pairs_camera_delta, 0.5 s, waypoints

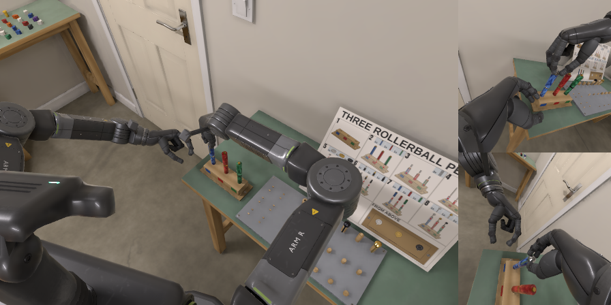R -61 -35 939, 1 59 81, -39 -75 54, 13, tips 15 31 125, 25 58 126, 6 61 125, -10 42 58, -22 41 53. L -148 11 994, 65 76 10, -66 62 -42, 29, tips 15 -25 125, 24 -69 126, 6 -69 126, -10 -40 66, -21 -39 59. Base. Camera 868, -5 -61 -79

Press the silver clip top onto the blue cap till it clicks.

R: position x=+1 y=-8 z=-13 rotation rx=-1.7 ry=+1.4 rz=-1.8 grip=+8 thumb thumb_x=+0 thumb_y=-2 thumb_z=-1 index index_x=-1 index_y=+7 index_z=-1 middle middle_x=+0 middle_y=+3 middle_z=+0 ring ring_x=+0 ring_y=-2 ring_z=+3 little little_x=+0 little_y=-1 little_z=+4 | L: position x=+0 y=+0 z=+0 rotation rx=+0.1 ry=-0.1 rz=+0.0 grip=+1 thumb thumb_x=+0 thumb_y=+0 thumb_z=+0 index index_x=+0 index_y=+0 index_z=+0 middle middle_x=+0 middle_y=+0 middle_z=+0 ring ring_x=+0 ring_y=+0 ring_z=+0 little little_x=+0 little_y=+0 little_z=+0 | base forward=+0 left=+0 turn_left=+0.0
